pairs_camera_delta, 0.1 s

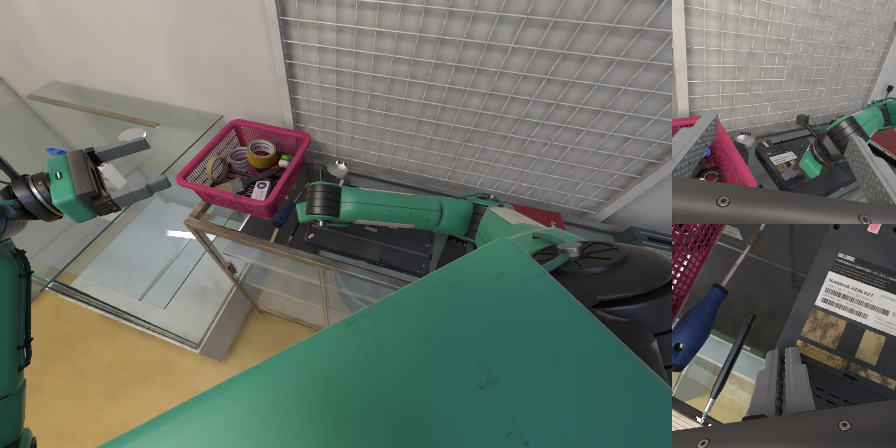R -55 -28 738, -14 8 99, 97 -21 15, 4. L -309 -102 424, 79 -46 42, 61 64 -46, 110. Camera 643, 0 -58 -81

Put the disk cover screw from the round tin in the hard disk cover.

R: position x=+0 y=+1 z=+1 grip=+2
